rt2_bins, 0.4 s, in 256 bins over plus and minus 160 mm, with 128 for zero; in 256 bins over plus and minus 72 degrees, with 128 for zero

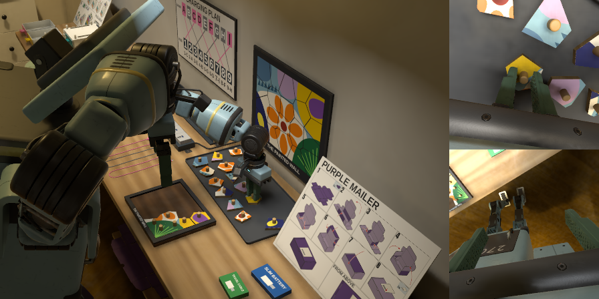R 256 -201 1293, 0 0 -100, 0 -100 0, 110. L 574 235 828, 0 0 -100, -43 90 0, 21. Base. Camera 188 -1056 1873, 19 82 -54, 97 -22 0

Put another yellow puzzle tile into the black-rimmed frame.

0 128 128 128 128 128 128 0 128 128 128 128 128 128 223 128 128 128
